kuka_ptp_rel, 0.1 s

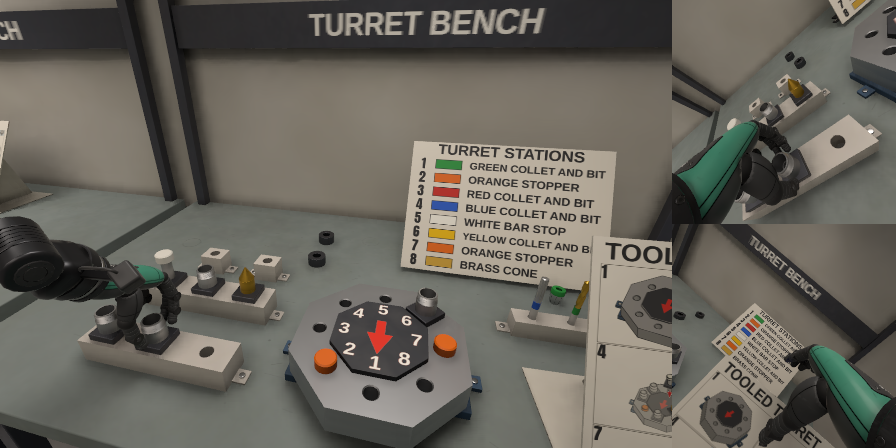R joints 108 107 -64 127 -96 59 -155, 459 -405 306, 42 0 -91, 91 -1 42, 96, tips 15 -12 123, 21 106 124, 4 106 125, -13 107 122, -28 104 102. L joints 119 68 -113 107 77 -49 31, 574 267 71, 0 0 -100, -97 25 0, 39, tips 15 -20 125, 24 -73 125, 6 -74 125, -10 -40 66, -22 -39 60. Torso joints 186. Base. Head -1 15. Camera 185 -2 441, 90 -2 -45, -2 -100 0

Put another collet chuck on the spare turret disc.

L: GRIP(32.2)
L: SET_thumb({thumb_x 0.1, thumb_y -3.2, thumb_z 0.0})
L: SET_index({index_x 0.0, index_y 2.6, index_z 0.0})
L: SET_middle({middle_x 0.0, middle_y 2.8, middle_z 0.0})
